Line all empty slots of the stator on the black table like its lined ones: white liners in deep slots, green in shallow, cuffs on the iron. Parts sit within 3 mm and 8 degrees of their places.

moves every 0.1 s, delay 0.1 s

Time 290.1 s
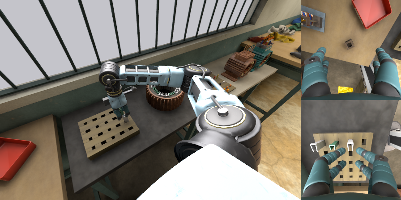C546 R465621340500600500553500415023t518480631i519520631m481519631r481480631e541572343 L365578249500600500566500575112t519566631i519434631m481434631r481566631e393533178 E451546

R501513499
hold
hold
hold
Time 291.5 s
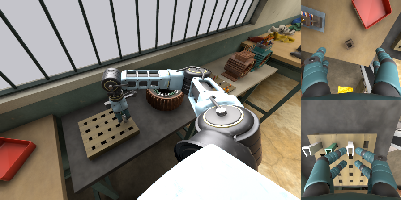C546 R465626340500600500554500416017t518484631i519517631m481516631r481483631e542574342 L365578249500600500566500575112t519566631i519434631m481434631r481566631e393533178 E451546

Rt500505500r500504500
Rt500500499i500501500m500495500r500504500
Rt500499499m500495500r500504500
Ri500500499m500495500r500504500
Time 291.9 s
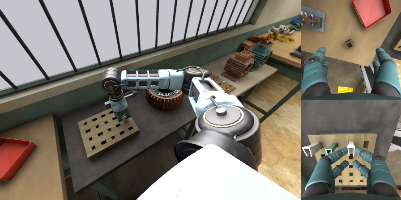C546 R465626340500600500553500416014t518486631i519516632m481511631r481488631e542574342 L365578249500600500566500575112t519566631i519434631m481434631r481566631e393533178 E451546

Rm500495500r500504500
Rm500495500r500504500
Rt500499500r500504500
Rm500499500
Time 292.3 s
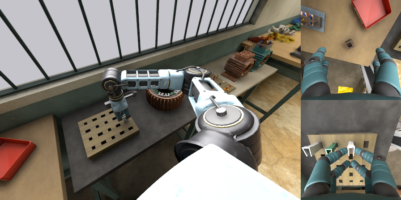C546 R465626340500600500554500416014t518486631i519516631m481506631r481491631e542574342 L365578249500600500566500575112t519566631i519434631m481434631r481566631e393533178 E451546

Rt500504499i500494498m500494497r500506497
Rt500508497i500489496m500489494r500511494
Rt500510496i500486494m500485492r500514492
Rt500508497i500487495
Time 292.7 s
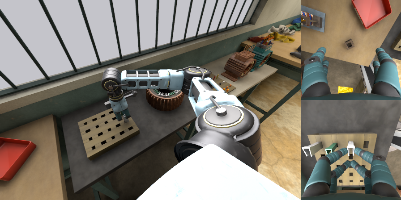C546 R465626340500600500554500416011t518487630i519514630m481505631r481493631e542574342 L365578249500600500566500575112t519566631i519434631m481434631r481566631e393533178 E451546

R501494499i500487495r500513494
R501485499
R501468499
R501450500
